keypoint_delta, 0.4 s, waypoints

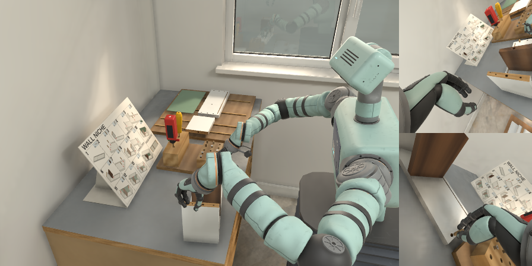R 66 852 1070, -1 100 0, -99 -1 -17, 1, tips 12 32 104, 20 46 106, 5 46 105. L -36 647 672, 0 100 0, 82 0 -57, 20, tips 12 -23 104, 20 -55 105, 6 -56 106. Base. Camera 912, -1 52 85, 100 2 0

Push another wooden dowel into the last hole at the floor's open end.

R499499500497501499506501501t500503499i499498499m500499500 L500500500503500498496500503t500501500i500500500m500500500 B500501500
